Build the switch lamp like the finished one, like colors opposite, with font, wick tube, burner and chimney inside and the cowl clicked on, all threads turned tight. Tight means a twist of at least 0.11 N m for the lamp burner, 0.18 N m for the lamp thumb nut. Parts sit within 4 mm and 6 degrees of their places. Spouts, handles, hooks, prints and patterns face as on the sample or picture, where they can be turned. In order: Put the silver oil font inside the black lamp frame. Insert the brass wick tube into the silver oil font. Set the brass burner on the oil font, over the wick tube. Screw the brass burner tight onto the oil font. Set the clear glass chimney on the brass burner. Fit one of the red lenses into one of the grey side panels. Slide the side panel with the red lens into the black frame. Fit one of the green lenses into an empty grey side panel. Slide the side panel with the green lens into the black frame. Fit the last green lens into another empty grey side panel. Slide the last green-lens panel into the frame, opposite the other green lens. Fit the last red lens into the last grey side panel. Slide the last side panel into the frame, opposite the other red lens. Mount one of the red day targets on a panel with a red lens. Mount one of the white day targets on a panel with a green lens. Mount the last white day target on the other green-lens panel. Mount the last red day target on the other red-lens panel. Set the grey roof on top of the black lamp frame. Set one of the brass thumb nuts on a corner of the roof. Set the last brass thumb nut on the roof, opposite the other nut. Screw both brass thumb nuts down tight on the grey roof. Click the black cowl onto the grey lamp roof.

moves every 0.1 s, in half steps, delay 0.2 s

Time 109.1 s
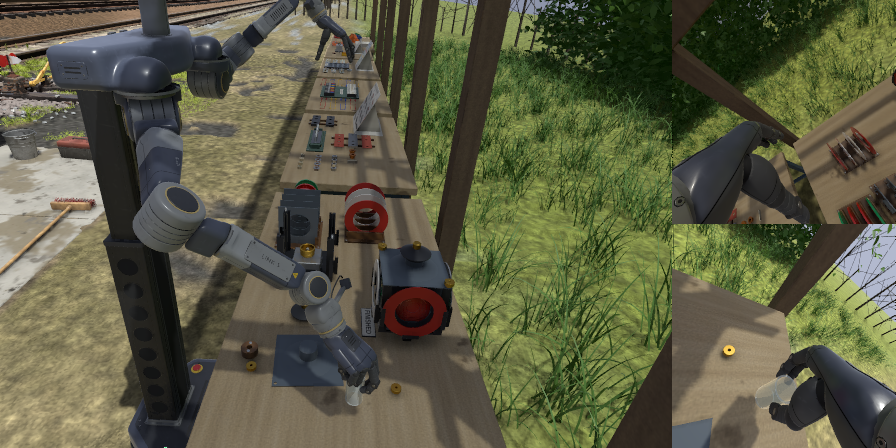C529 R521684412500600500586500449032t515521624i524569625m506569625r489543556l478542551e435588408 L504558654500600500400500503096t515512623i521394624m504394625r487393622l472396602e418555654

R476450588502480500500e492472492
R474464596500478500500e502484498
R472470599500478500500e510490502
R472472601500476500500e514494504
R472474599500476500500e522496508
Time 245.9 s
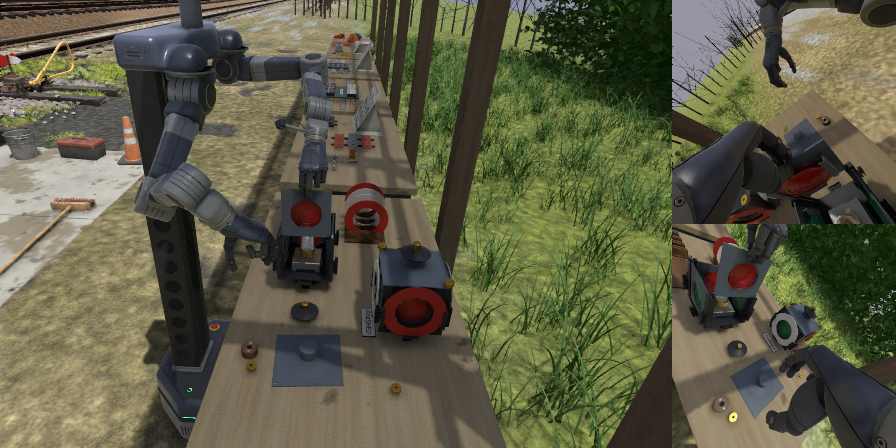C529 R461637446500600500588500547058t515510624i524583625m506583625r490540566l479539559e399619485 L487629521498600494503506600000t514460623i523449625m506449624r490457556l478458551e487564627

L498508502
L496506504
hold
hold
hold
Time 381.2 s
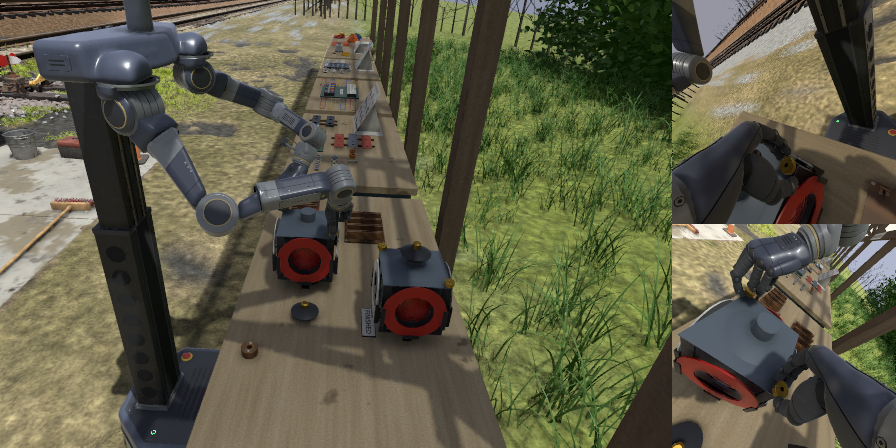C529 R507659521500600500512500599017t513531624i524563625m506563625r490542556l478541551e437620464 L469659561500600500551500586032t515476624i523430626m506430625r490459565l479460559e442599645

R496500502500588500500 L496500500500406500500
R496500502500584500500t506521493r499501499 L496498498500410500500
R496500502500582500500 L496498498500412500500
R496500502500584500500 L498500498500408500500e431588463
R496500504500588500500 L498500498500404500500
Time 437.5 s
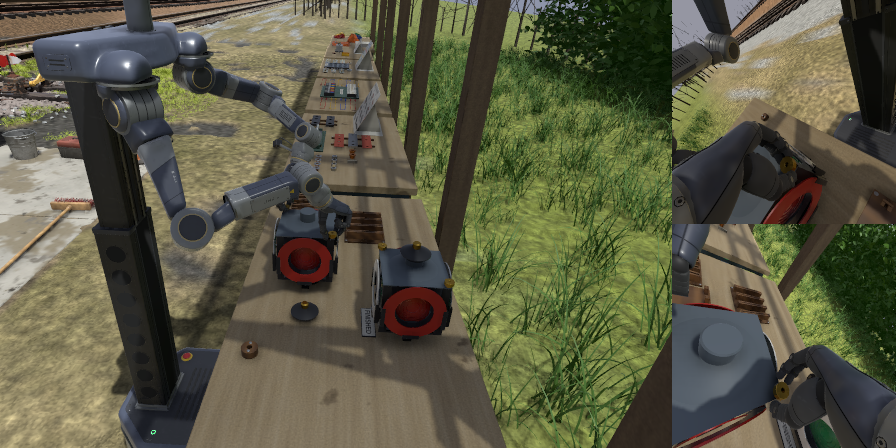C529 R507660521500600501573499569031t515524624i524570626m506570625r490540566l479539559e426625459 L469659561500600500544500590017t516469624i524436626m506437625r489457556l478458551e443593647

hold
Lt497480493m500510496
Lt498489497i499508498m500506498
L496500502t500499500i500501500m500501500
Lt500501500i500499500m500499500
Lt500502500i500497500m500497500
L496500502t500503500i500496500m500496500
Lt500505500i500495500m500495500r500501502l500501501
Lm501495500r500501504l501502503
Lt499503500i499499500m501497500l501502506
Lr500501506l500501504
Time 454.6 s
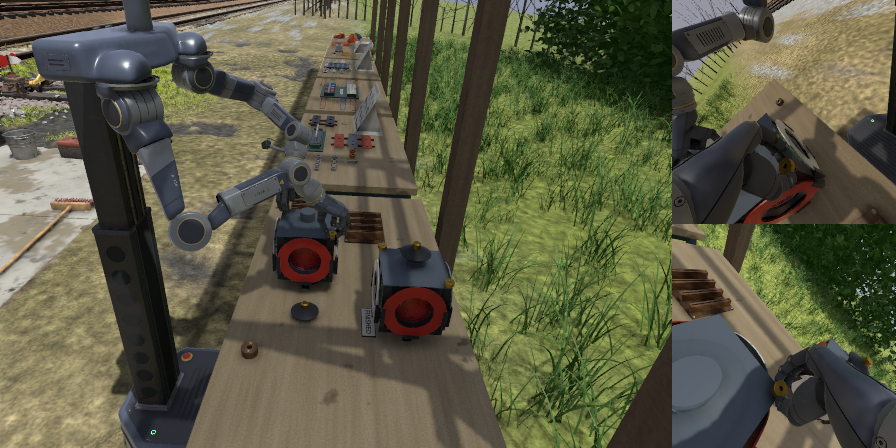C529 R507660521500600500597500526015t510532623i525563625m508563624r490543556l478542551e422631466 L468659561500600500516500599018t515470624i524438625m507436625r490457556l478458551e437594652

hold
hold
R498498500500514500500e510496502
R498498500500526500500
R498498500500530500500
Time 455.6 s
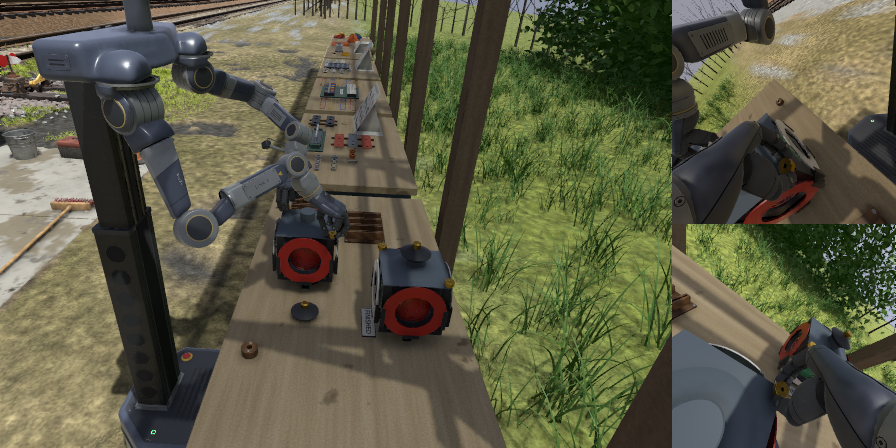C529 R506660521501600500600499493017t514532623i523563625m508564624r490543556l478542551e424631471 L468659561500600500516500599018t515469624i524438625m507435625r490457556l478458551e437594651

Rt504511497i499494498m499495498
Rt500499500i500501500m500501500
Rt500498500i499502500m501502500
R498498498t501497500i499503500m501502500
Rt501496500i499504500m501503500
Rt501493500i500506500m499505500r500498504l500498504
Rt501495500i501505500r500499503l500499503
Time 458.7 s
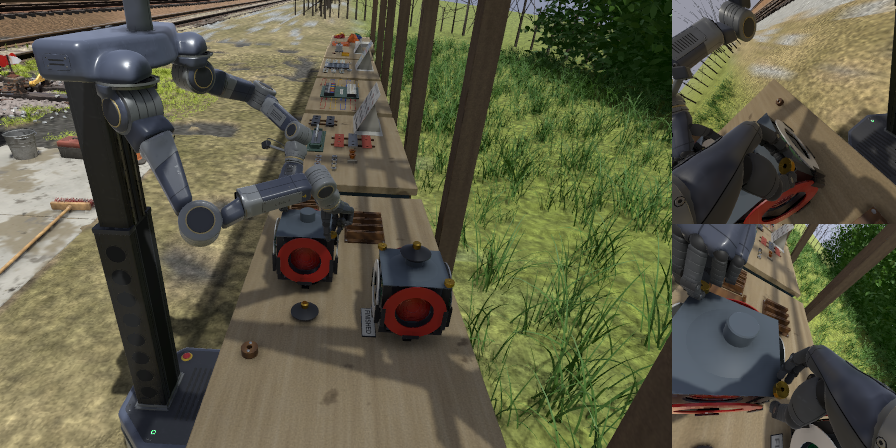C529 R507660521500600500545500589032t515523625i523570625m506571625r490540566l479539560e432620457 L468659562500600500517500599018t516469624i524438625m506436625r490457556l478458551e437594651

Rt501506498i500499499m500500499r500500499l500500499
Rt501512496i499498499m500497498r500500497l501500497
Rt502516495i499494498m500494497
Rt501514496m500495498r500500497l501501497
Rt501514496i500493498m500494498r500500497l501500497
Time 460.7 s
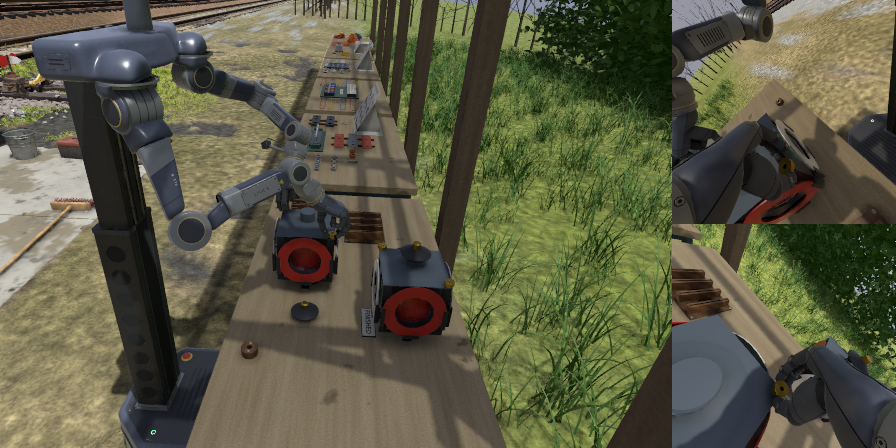C529 R507660521500600501596499526019t513530624i524565625m506564624r490542556l478541551e422630465 L468659561500600500516500599018t515470624i524438625m506435625r490457556l478458551e437594652

R498488500t501497500i500504500m500505500 L498488500t500503500i500496500m500496499
R498484500t502495500i500505500m500505501r500499502l500500501 L498484500t500506500i500494500m500495500r500501502l500501502e508488500
R496484500t502495500i500504500r500501504 L498484500r501503503l500501504
R496488498m500502501r500499505l501498503 L498488498i500496500r500501505l500501503
R498492498t502498500l501498504 Lm501499500r500501503l501501505
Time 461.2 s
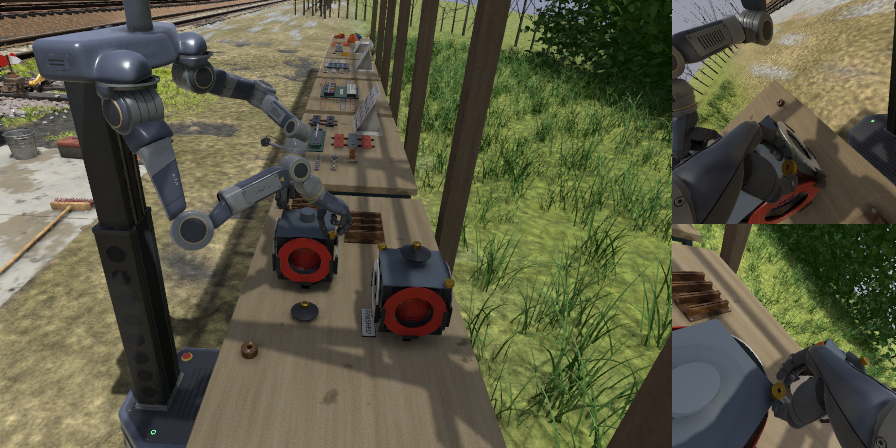C529 R507658521500600501596499526029t513525624i524569625m506569625r490541557l478541552e423630465 L468657562500600500516500599029t515475625i524432625m506430625r490458557l478459552e437592652

Rm500501500r500500502l500499503 Lr500499505
Rr500500502l500500502 Lr500501505l501501504
Rr500500502l500500502
Rl501499502 L498498500r500501503
Rr500500502l501500502 Ll500500501
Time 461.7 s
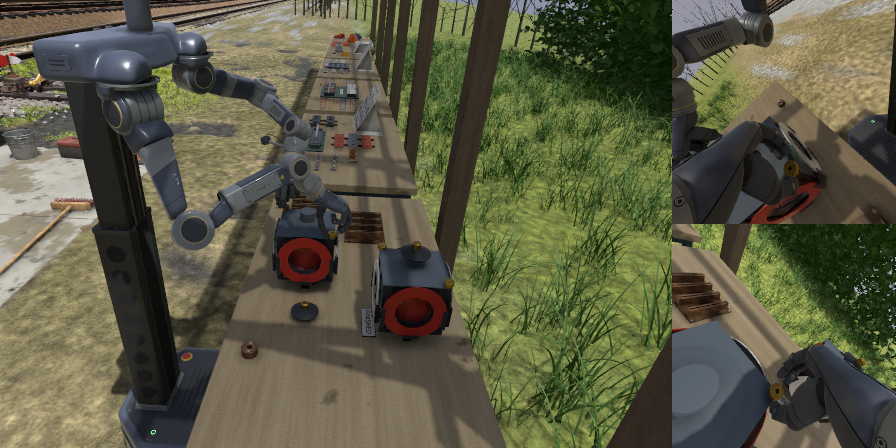C529 R507656521500600501596499526034t515522624i524571625m506571625r490541563l478539557e424629465 L468656561500600500516500599034t515478624i524429625m507428625r490459564l479461558e438591652

Rr500500502
Rr500500502l500500501
R496498500l500500501
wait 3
R496478496t500495500i500505500m500505500 L498476504
R492460488500498500500 L498454514500498500500
R479466472500496500500e492494480 L495454540500494500500e473472529
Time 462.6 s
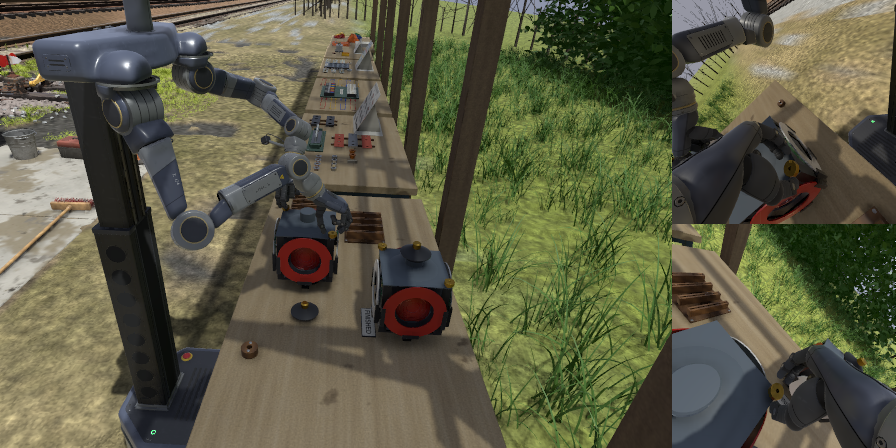C529 R507656521500600501596499526034t515522624i524571625m506571625r490540566l479539560e424629465 L468656562500600500516500599034t515478624i524429625m507428625r490460566l478461560e438591652

R465484451500492500500 L495464568500492500500e449474541
R451506433500488500500 L494474592500490500500e429482545
R446524423500488500500 L494480604500488500500e415486544
R445544425500486500500 L494482610500486500500e413488536
R451562433500486502500 L496482610502486500500e417486528
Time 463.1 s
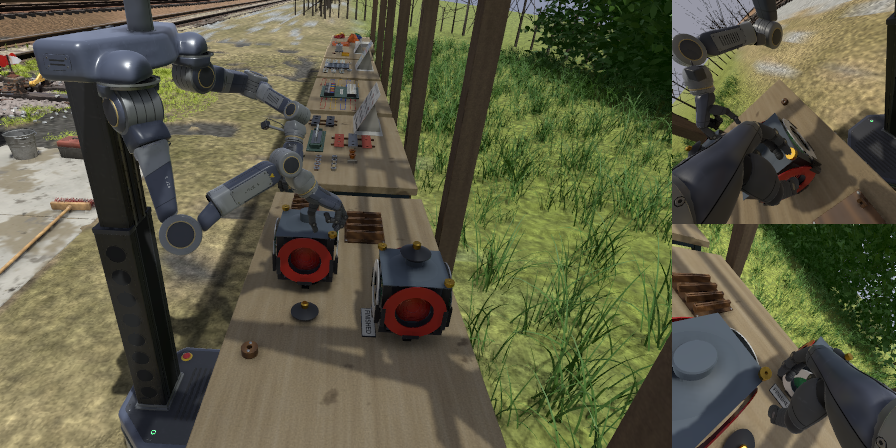C529 R500651511501600501595499532043t515517624i524576625m506576625r490540566l479539560e416631460 L468646575500600500511500599034t515478624i524429625m507428625r490460566l478461560e427585661

R463580447498488502500 L498482610502488500500e426486521
R477592462498490500500 L498482608500488500500e430486515
R486602478500490500500 L498484608500486502500e438484511
R492604488500492500500 L498484610502486502500e446486507
R494602494498494500500 L496482606502488500500e456488503
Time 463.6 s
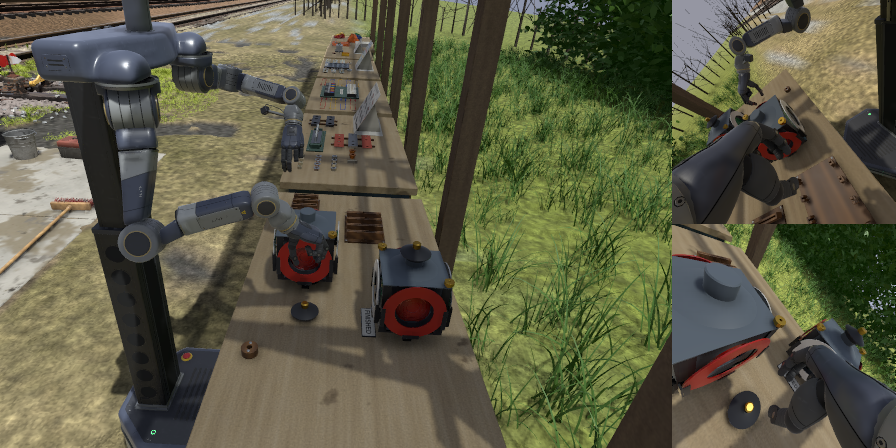C529 R489669495500600501591499542044t515517624i524576625m506576625r490540566l479539560e393639469 L467641606501600499498501600034t515478624i524429625m507428625r490460566l478461560e403582669

R496594498498496500500 L496482598502488500500e468490501
R498574498 L496486576502490500500e478488502
R498550498500498498500 L497490554502494500500e486490502
R498524498 L497494528500496500500
R498508498
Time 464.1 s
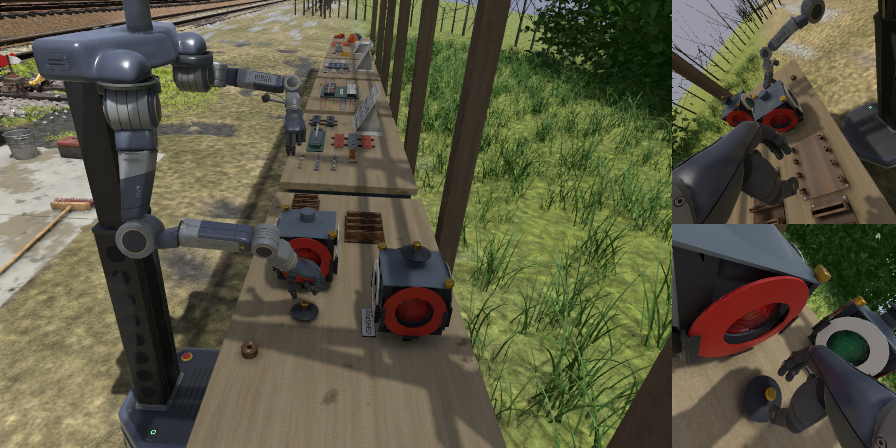C529 R488695494500600500588500547044t515517624i524576625m506576625r490540566l479539560e390640475 L467637633500600500487500599034t515478624i524429625m507428625r490460566l478461560e391579670

hold
hold
hold
hold
hold
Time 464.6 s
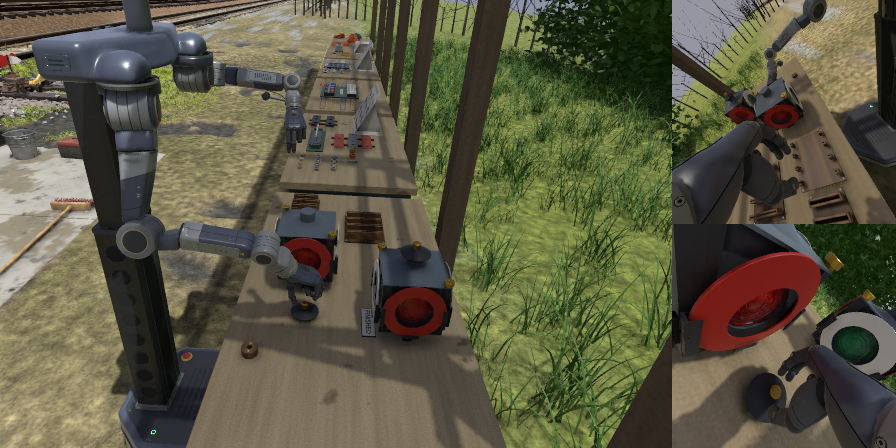C529 R488699494501600500588499547044t515517624i524576625m506576625r490540566l479539560e390640475 L467636637500600500485500599034t515478625i524429625m507428625r490460566l478461560e391578670

L498500496
hold
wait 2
R498508498500500502500t500508500i500492500m500492500
R498518498t500512500i500488500m500488500
R498524498t500511500i500488500m500488500
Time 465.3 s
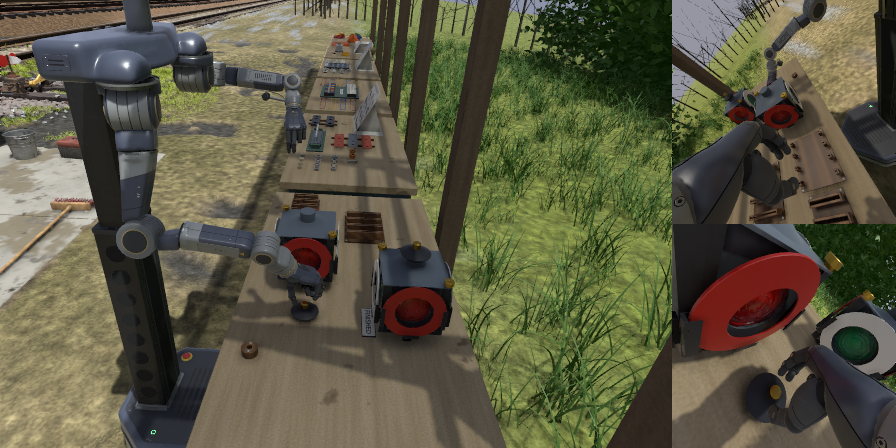C529 R488699494501600500588499547043t515518624i524576625m506576625r490540566l479539560e390640475 L467636636500600500485500599034t515478625i524429625m507428625r490460566l478461560e391578670

R498522498t500510500i500488500m500488500
R498516498t500509500i500495500m500495500
R498510498t500502501i500495500m500501500
Rt501510496i499495497m500495497r500500499l500500499
Rt503523490i498488495m500489495r500500497l501500497
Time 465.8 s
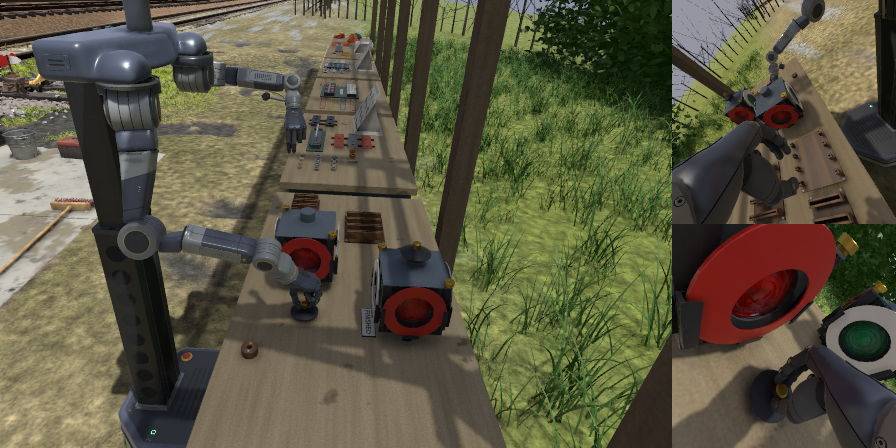C529 R489704494500600500588500547016t515530625i524561626m506561626r490540566l479539560e391640473 L467636636500600500485500599034t515478625i524429625m507428625r490460566l478461560e391578670

Rt504533484i497484493m499484493
Ri497486494r500500497
Ri497484494m499484493r500500497l501500497
Rm500486494
Rr500500497
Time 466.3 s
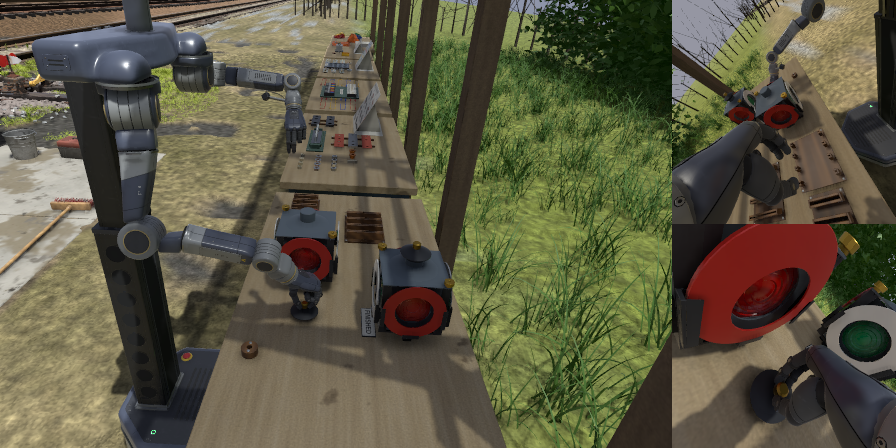C529 R489704494500600500588500547013t515532623i524560625m505559624r490540562l479539557e391640473 L467636636500600500485500599034t515478625i524429625m507428625r490460566l478461560e391578670

Rr500500497l500500498
R496494500
R496484500
R498472498t504531486r499501498l500501499
R496468498
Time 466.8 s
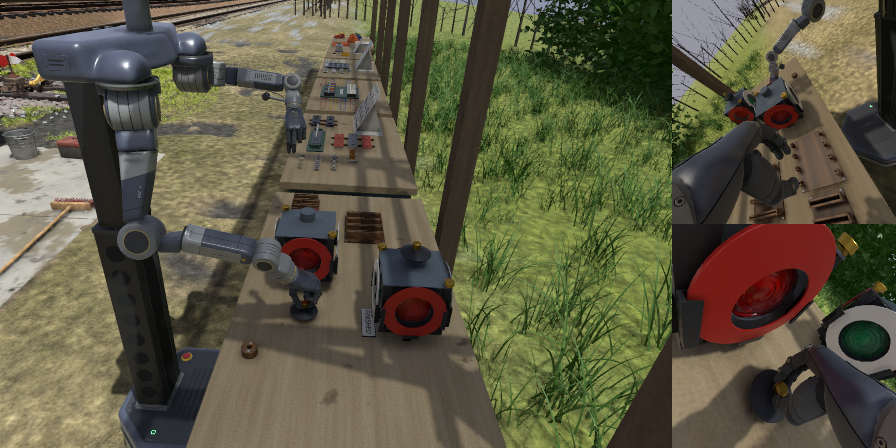C529 R489703494500600500588500547012t515532623i526560625m507560625r491540558l479539553e391640474 L467636636500600500485500599034t515478624i524429625m507428625r490460566l478461560e391579670

R496478498
Rt505531486i495483493r500501499l500501499
hold
hold
R498474498r500501499l500501499
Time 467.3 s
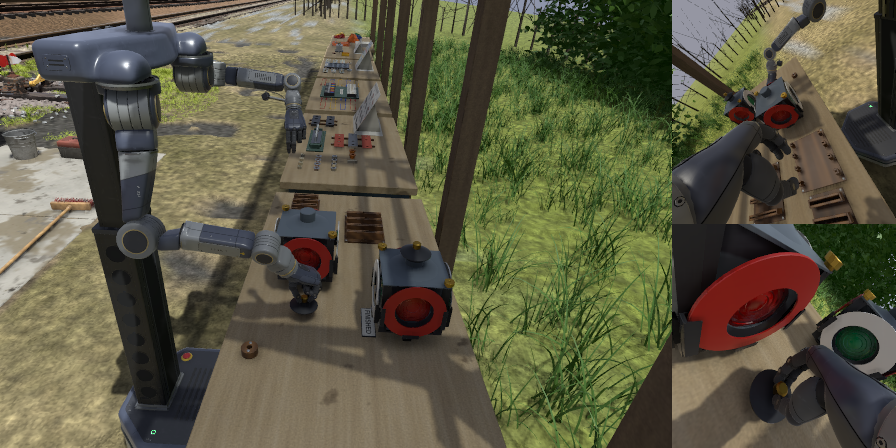C529 R488698494500600500588500547013t515532623i525560625m507560625r490541557l479541552e390640475 L467636636500600500485500599034t515478625i524429625m507428625r490460566l478461560e391578670

R498446500
R498420500 L496498498
R498404498500500498500
R498394498e513490466
R496392500e521486452
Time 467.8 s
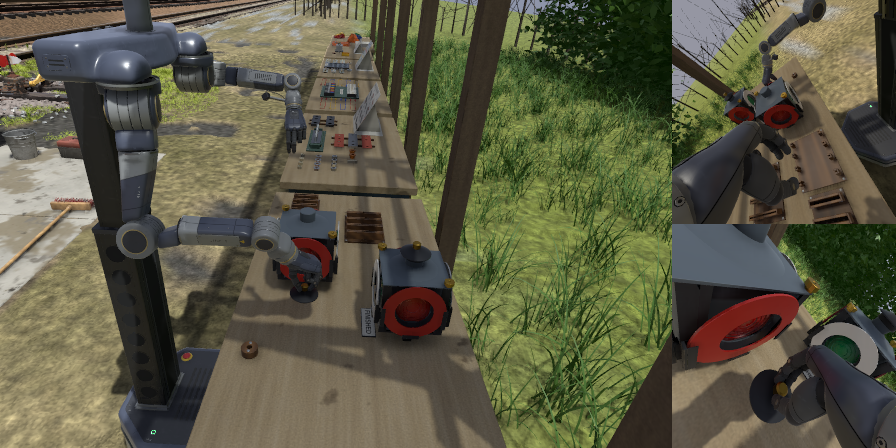C529 R489686494500600500588500547013t516532623i524560625m507560625r490542556l478542551e390640475 L467636636500600500485500599034t515478625i524429625m507428625r490460566l478461560e391578670

R496394510502500500500e529484451
R498396522502500498500e539482453
R497402540
R497410558502500498500
R497424574502500498500
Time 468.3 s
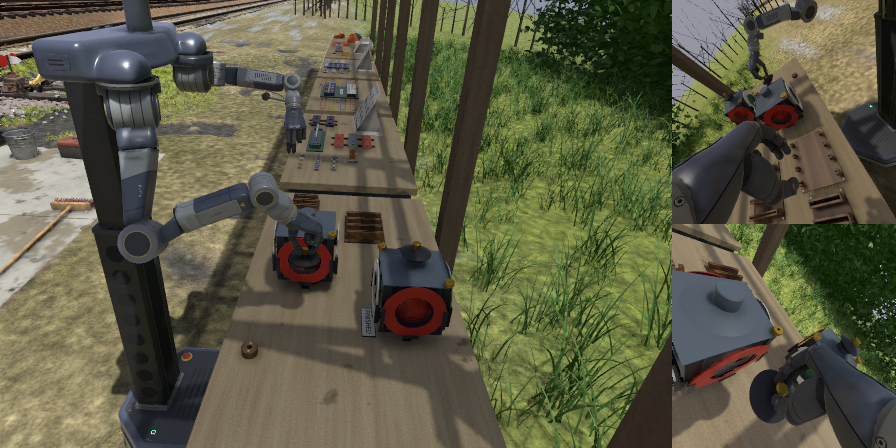C529 R488657497502600500588498547013t516532623i524560625m507560625r490542556l478542551e396637464 L467636636500600500485500599034t515478625i524429625m507428625r490460566l478461560e391578670

R496438586500500498500
R496452594500500496500
R496460598502500496500e576476510
R496464598
R494470592502500498500
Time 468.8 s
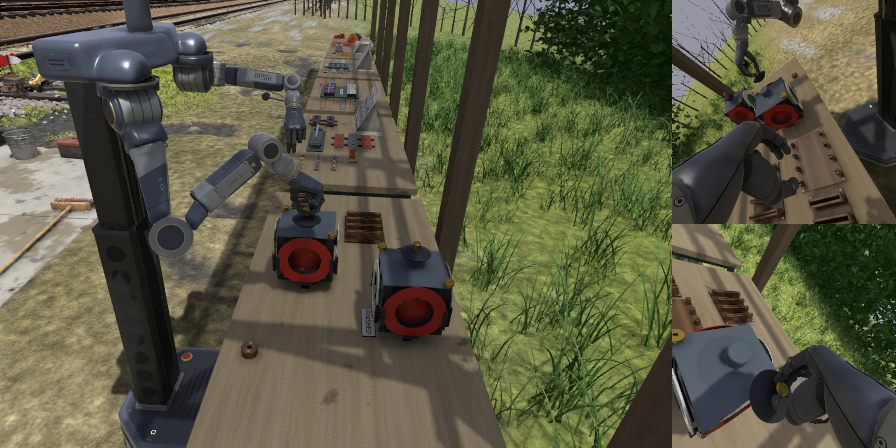C529 R488640520504600501588496547013t516532623i524560625m507559625r490542556l478542551e414631460 L467636636500600500485500599034t515478624i524429625m507428625r490460566l478461560e391578670

R494486576
R495504554502500498500
R497524528
R496536508
R496524498
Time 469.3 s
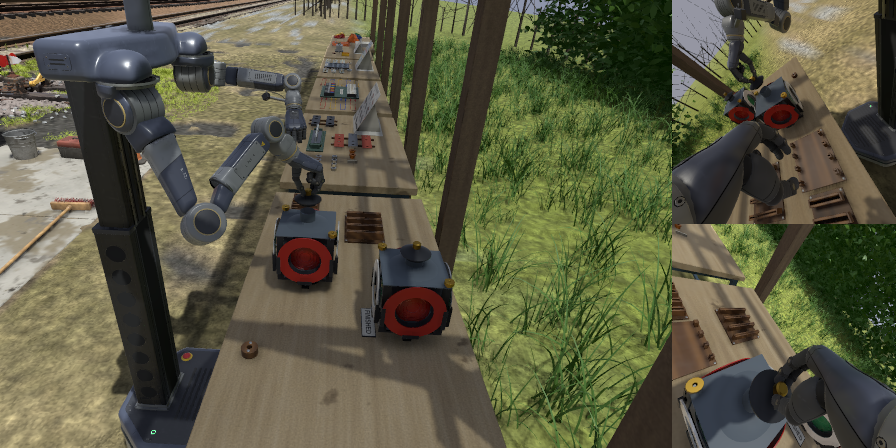C529 R488636541506600502588494547013t516532623i524560625m507559625r490542556l478542551e430626467 L467636637500600500485500599034t515478625i524429625m507428625r490460566l478461560e390578670

Rt503531486m499486494r499501500
R498500498
hold
hold
R498502498500500498500
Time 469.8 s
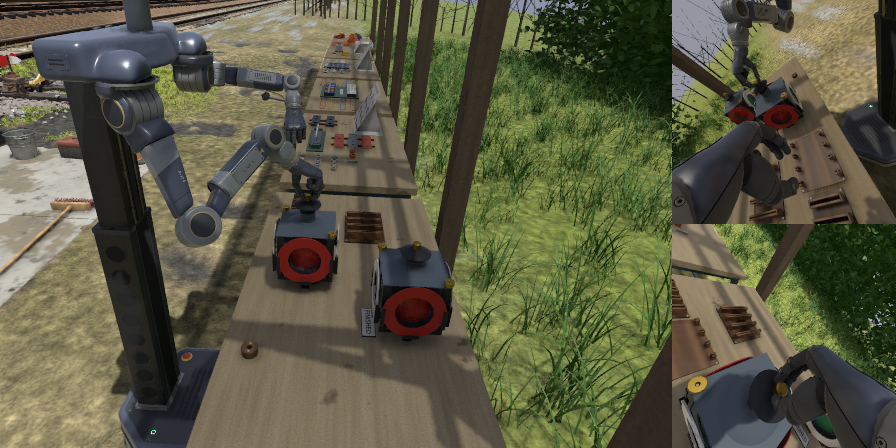C529 R488641541506600502588494547013t516532623i524560625m507559625r490543556l478542551e427629468 L467636636500600500485500599034t515478625i524429625m507428625r490460566l478461560e390578670

R498506498498500498500
R496510496e500500496
R496510496
R498508498
R498508500
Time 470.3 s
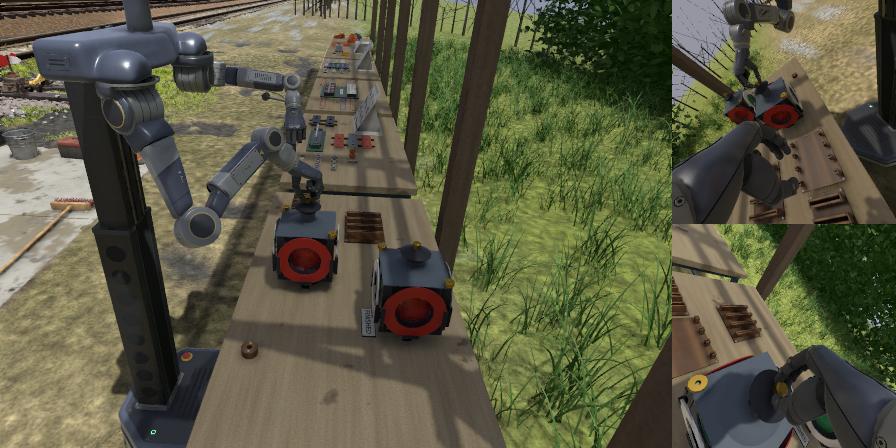C529 R488643541506600501588494547013t516532623i524560625m507559625r489543556l478542551e426629468 L467636636500600500485500599034t515478625i524429625m507428625r490460566l478461560e390578670

R498510498
R498510498
R498510498
R496508498
R498508498
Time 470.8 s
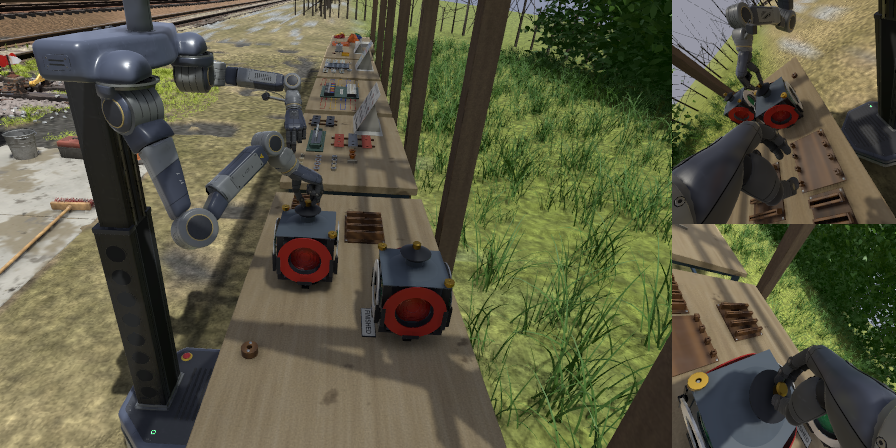C529 R488645541506600501588494547013t516532623i524560625m507559625r489543556l478542551e425630468 L467636636500600500485500599034t515478624i524429625m507428625r490460566l478461560e390578670

R498508498
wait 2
R498512498
R498516498
R498522498
R498528498
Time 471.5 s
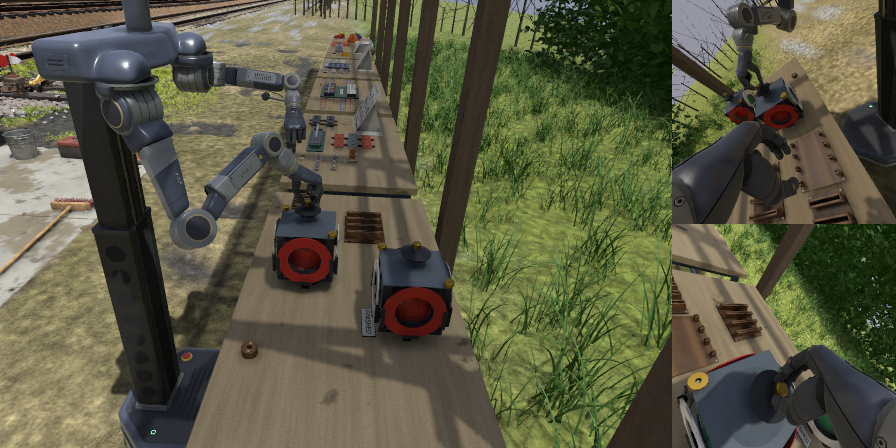C529 R488645541507600502588493547013t516532623i524560625m507559625r489543556l478542551e424630468 L467636636500600500485500599034t515478625i524429625m507428625r490460566l478461560e391578670

R500534498m498485493
R500536500
R502538498
R502540498
R502542496
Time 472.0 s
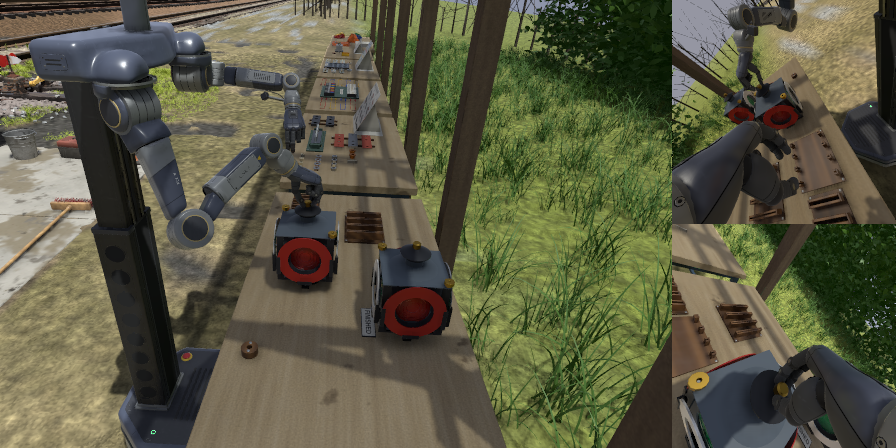C529 R487646541508600502588492547012t515532623i524560625m505559624r489543556l478542551e423631468 L466636636501600500485500599034t515478625i524429625m507428625r490460566l478461560e391578670

hold
hold
hold
R504544496
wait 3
R504514498500500502500
R502522498
R500516498500500500500
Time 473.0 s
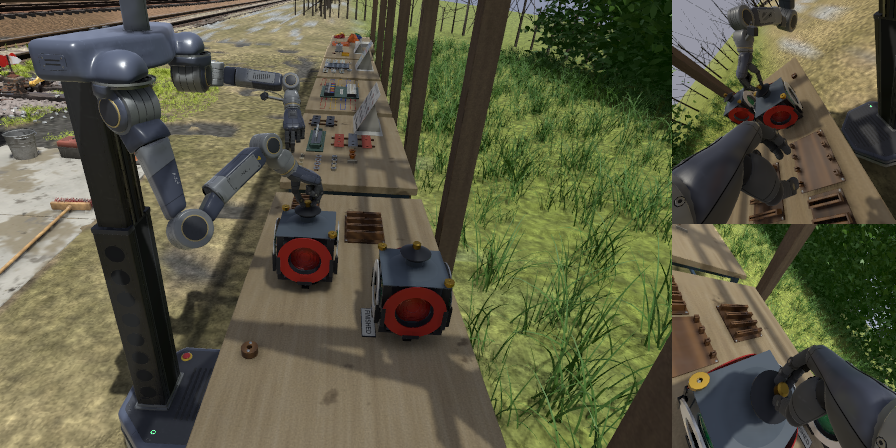C529 R487646541508600502588492548012t514532623i524560625m504559624r489543556l478542551e423631468 L466636636501600500485500599034t515478625i524429625m507428625r490460566l478461560e391579670

R498508498
R498500498500500498500
R496494498
R496492500
hold
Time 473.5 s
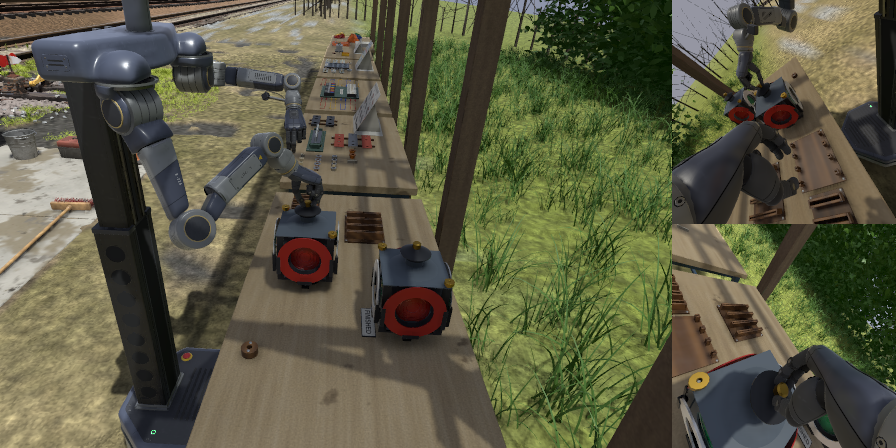C529 R488646541508600502587492548012t515531623i524559625m504558624r489543556l478542551e423631468 L467636636500600500485500599034t515478625i524429625m507428625r490460566l478461560e391579670

hold
Rt502517495i499492497m501493497
R496492500t500499500i500499500m500499500
Rt500499500i500502500m500501500
Rt500498499i499503500m499502499
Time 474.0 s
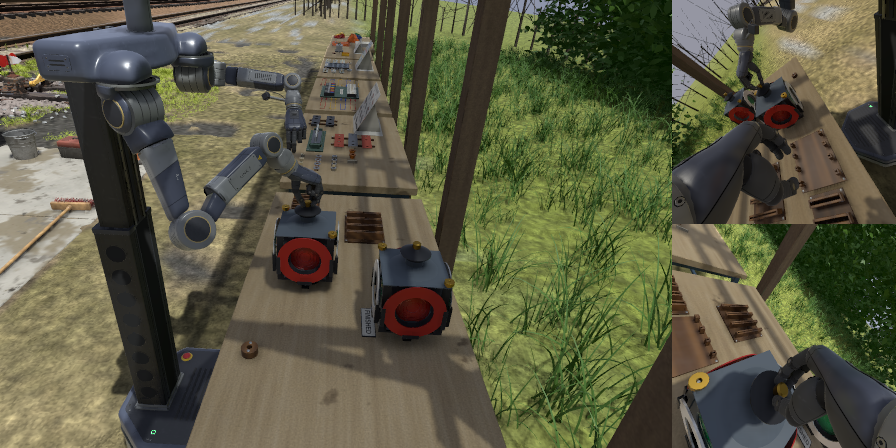C529 R488645541508600502587492548013t515531623i524559625m504558625r489543556l478542551e423631468 L467636636500600500485500599034t515478624i524429625m507428625r490460566l478461560e390578670

R496498498t500498499i500504499m500503499
Rt501494500i500508500m500508500r500499502l500499501
Rt501495501m501509500r501497503l501498505
Rt501498501m502507500r500499505l500499504
R500502496t500500501m502502500r500499503l501498504
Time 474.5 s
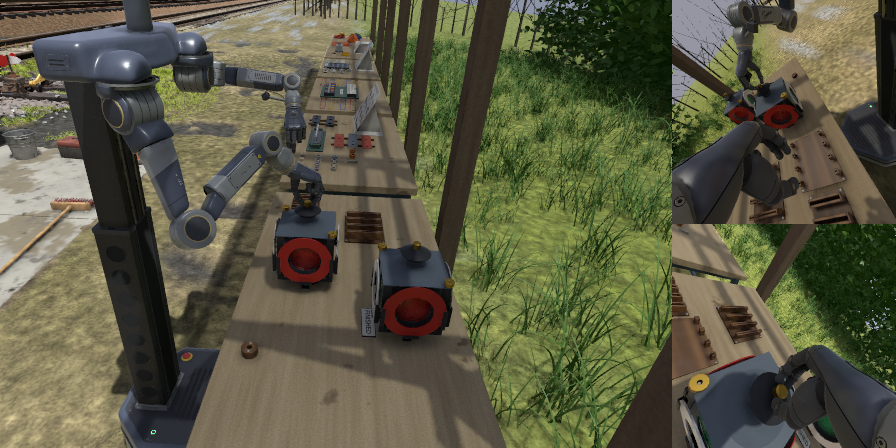C529 R487644542508600502587491548022t514527623i524564625m504563625r489543556l478541551e423631468 L467636636500600500485500599034t515478625i524429625m507428625r490460566l478461560e390578670

R500502494r500500502l501499504
Rr500500502l501499504
Rr500500502l500501503
Rr500500502l500500502
Rr500500502
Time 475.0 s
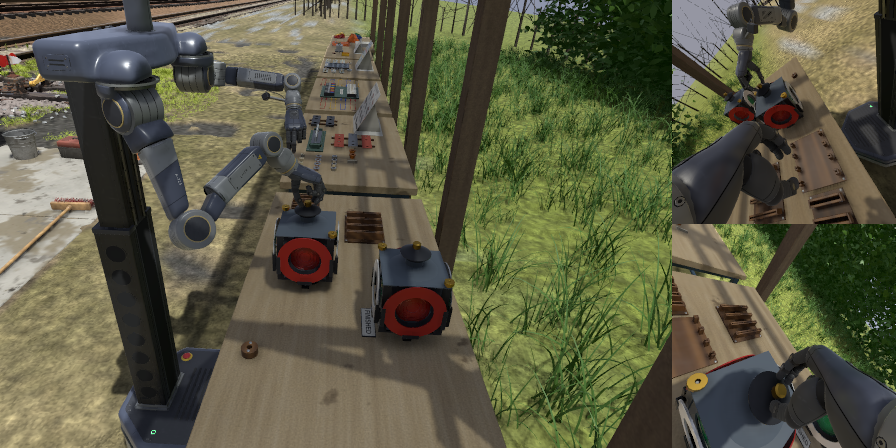C529 R488645541508600502587492548030t515524624i524569625m506569625r490541562l479539558e423631468 L467636636500600500485500599034t515478624i524429625m507428625r490460566l478461560e390578670

R496486498r500500502
R496462498r500500502
R492444492
R480438482
R461444463r500500501e504490480
